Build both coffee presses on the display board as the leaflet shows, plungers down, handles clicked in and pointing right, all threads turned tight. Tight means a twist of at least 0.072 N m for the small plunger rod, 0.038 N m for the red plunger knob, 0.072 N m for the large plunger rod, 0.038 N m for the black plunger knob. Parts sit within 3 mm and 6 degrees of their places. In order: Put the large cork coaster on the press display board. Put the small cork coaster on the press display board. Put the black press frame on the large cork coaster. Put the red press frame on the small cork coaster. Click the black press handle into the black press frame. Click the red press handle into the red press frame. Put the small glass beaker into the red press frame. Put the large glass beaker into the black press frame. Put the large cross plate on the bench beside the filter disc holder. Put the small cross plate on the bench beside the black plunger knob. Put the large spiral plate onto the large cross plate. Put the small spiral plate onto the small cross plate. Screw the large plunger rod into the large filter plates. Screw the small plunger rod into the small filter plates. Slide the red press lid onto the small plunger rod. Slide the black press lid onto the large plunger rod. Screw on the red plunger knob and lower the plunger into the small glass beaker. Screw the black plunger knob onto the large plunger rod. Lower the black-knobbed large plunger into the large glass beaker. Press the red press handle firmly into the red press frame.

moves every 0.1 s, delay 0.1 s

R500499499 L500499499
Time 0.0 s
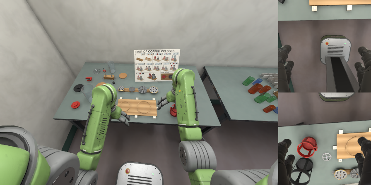C552 R547649333500600500401500510126t518426647i518574647m482574647r482426647e547611260 L464650310500600501599500490126t518574647i518426647m482426647r482574647e448615239 E505552

R500497499 L500497499
R500490499e500491500 L500491499e500491500
R500482499e500483500 L500482499e500483500
R500474499e500476501 L500474499e500478500
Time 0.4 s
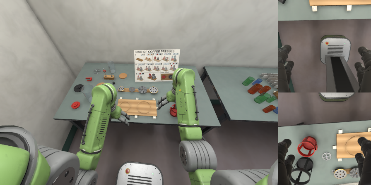C552 R547648333500600500401500510126t518426647i518574647m482574647r482426647e547612260 L464649310500600500599500490126t518574647i518426647m482426647r482574647e448615239 E505552

R500474499e500475501 L500474498e500477500
R500473499e500475500 L500473499e500477500
R500475499e500476500 L500475499e500477500
R500477499e500478500 L500477499e500477501
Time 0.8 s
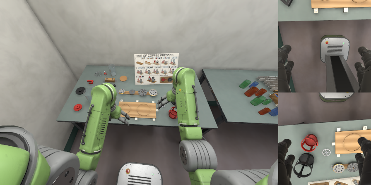C552 R547648333500600500401500510126t518426647i518574647m482574647r482426647e547612260 L464648310500600501599500490126t518574647i518426647m482426647r482574647e448616239 E505552

R500484499e500482499 L500484499e500481501
R500492499 L500492499
hold
hold
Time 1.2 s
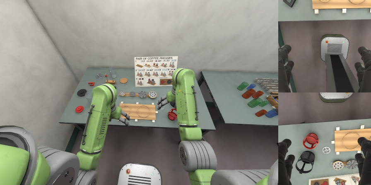C552 R547649333500600500401500510126t518426647i518574647m482574647r482426647e547611260 L464649310500600500599500490126t518574647i518426647m482426647r482574647e448615240 E505552

hold
hold
R503499507500498500500 L504499516
R507500514500495500500t500503500i500498500m500498500r500502500 L508499535t500497500i500503500m500503500r500497500
R515501514500489500500t500508500i500492500m500492500r500508500 L511499554t500492500i500509500m500509500r500491500
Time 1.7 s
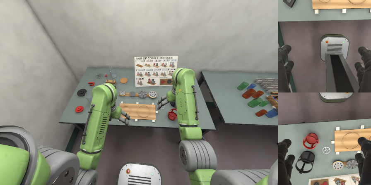C552 R548649334500600500400500509126t518426647i518574647m482574647r482426647e547611261 L464649312500600500600500490126t518574647i518426647m482426647r482574647e449615242 E505552

R525503508500483500500t500512500i500488500m500488500r500512500 L512500563t500488500i500512500m500512500r500488500
R539504502501472500500t500507500i500497500m500497500r500503500 L512499565501499500500t500491502i500505502m500505502r500495502
R552505498501463500500t500511502i500483503m500483503r500517503e508499498 L509498558501498500500t500482503i500528503m500528503r500472503e510491553
R560505495501457500500t500496500i500499500m500499500r500501500e518497502 L496497539502493500500t500502499i500503499m500503499r500497499e503492535
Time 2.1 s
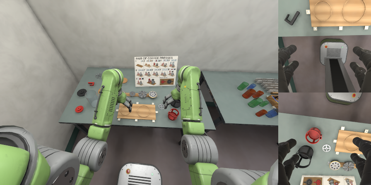C552 R558650337500600500401500484110t518437647i518564647m482564647r482436647e550609263 L469649335500600499600500490110t518563647i518436647m482436647r482564647e454613265 E505552

R561504494500455500500t500498499i500499499m500499499r500501499e520498506 L483498520502488499500t500505498i500497498m500497498r500503498e496496517
R552504494500461500500t500499499i500504498m500504498r500496498 L472500507502483499500t500505498i500492498m500492498r500508498e492500504
R538502496500470499500t500516501i500478501m500478501r500522501 L465500503501480500500t500484501i500523499m500523499r500477499
R521501498501483499500t500502499i500500499m500500499r500500499 L458501501501476500500t500499500i500498499m500498499r500502499
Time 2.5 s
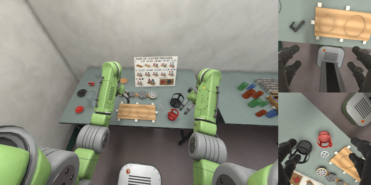C552 R581653336499600500427499432107t518438647i518560647m482560647r482440647e557609264 L463650347501600500600499505105t518562647i518441648m482441648r482559648e453612274 E505552

Rt500497499 L454502499500474500500
R500499500500499499500 L458501498500475500500
L464501496500478501500
L465501494500477501500
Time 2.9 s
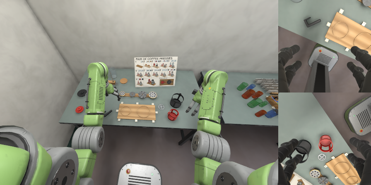C552 R587654336499600500438500422103t518440647i518559647m482559647r482441647e560609265 L447651347501600500592499539103t518560647i518441647m482441647r482559647e448613274 E505552

L462501492500473501500
L459501491500469500500
L458501490500468500500
L460501491500468501500
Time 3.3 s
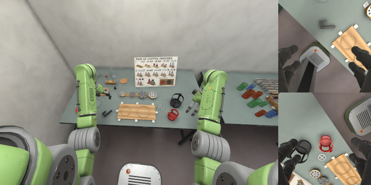C552 R587654336500600500438500422105t518439647i518560646m482560646r482440646e560608265 L431652345501600500571499571105t518561647i518440647m482440647r482560647e443615273 E505552

L462501491500467501500
L462502491499464501500
L459502490499460500500
L454502490500453500500
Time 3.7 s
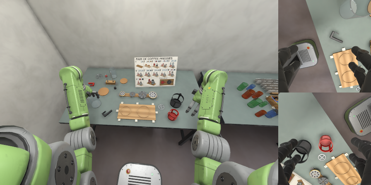C552 R587654336500600500438500422105t518439647i518560646m482560646r482440646e560609265 L415653342500600500530500595105t518561647i518440647m482440647r482560647e439617273 E505552

L452502489500449501500
L459502490500454501500
L469501492500465501500
L483501495500480500500
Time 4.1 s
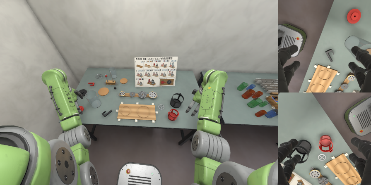C552 R587654336500600500438500422105t518439647i518560646m482560646r482440646e560609265 L397654338500600500464500593105t518561647i518440647m482440647r482560647e431619275 E505552

hold
L501499499500499501500
hold
hold
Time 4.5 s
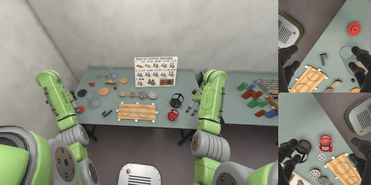C552 R587654336500600500438500422105t518439647i518560646m482560646r482440646e560609265 L392655337500600500447500585105t518561647i518440647m482440647r482560647e429620275 E505552

L500499499
hold
R500499498
L500498498
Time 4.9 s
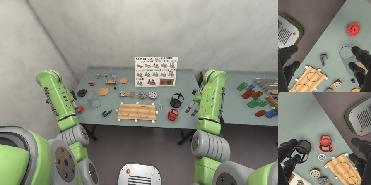C552 R587654336500600500438500422105t518439647i518560646m482560646r482440646e560608265 L392655337500600500448500585105t518561647i518440647m482440647r482560647e429620276 E505552

R500499498
hold
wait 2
E497508
E489528
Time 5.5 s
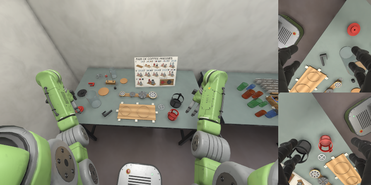C552 R587654336500600500438500422105t518439647i518560646m482560646r482440646e560608265 L392654337500600500448500585105t518561647i518440647m482440647r482560647e429620275 E505552

E481550
E477559
E482547
hold
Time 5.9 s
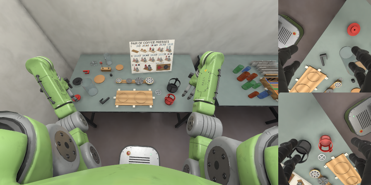C561 R580651343500600500443500418105t518439647i518560646m482560646r482440646e557605271 L386651333500600500443500582105t518561647i518440647m482440647r482560647e427616274 E502561

hold
hold
hold
hold
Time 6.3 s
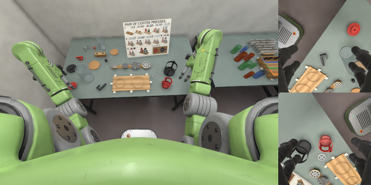C566 R576649347500600500446500416105t518439647i518560646m482560646r482440646e556603275 L382649330500600500440500580105t518561647i518440647m482440647r482560647e425614273 E500566

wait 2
B503500500
B510499501
B518498501
B525496502
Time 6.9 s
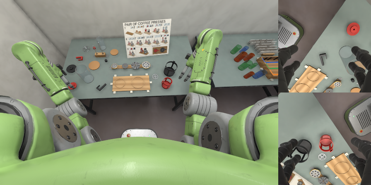C566 R576648348500600500446500416105t518439647i518560646m482560646r482440646e556603276 L382649331500600500440500580105t518561647i518440647m482440647r482560647e425614274 E500566

B532495502
B539495502
B545495502
B549494503
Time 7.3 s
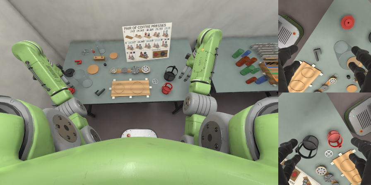C566 R576649348500600500446500416105t518439647i518560646m482560646r482440646e556603273 L382649331500600500440500580105t518561647i518440647m482440647r482560647e425614271 E500566

R500500499 B553493504
B556493504
B558493503
B557493503
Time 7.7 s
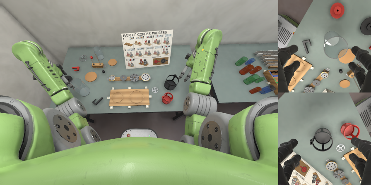C566 R576649348500600500446500416105t518439647i518560646m482560646r482440646e556603272 L382649331500600500440500580105t518561647i518440647m482440647r482560647e425614270 E500566

B557493503
B556493504
B554493503
B549493503
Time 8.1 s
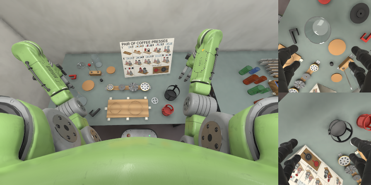C566 R576649347500600500446500416105t518439647i518560646m482560646r482440646e555603271 L382649330500600500440500580105t518561647i518440647m482440647r482560647e425614270 E500566

B545494503
B539495503
B533496502
B526497501
